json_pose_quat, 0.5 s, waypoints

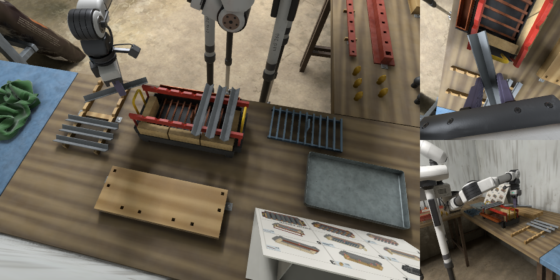R 668 -210 179, 0 0 -100, 71 71 0, 27. Base. Camera 1013 267 770, -42 -22 -88, -41 91 -3
{"arm": {"position": [0.668, -0.210, 0.179], "rotation": [0.003, -0.383, -0.924, 0.000], "gripper": 0.027}, "base": [0.000, 0.000, 0.000]}

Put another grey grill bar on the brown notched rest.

{"arm": {"position": [0.707, -0.323, 0.100], "rotation": [-0.002, -0.617, -0.787, 0.002], "gripper": 0.018}}
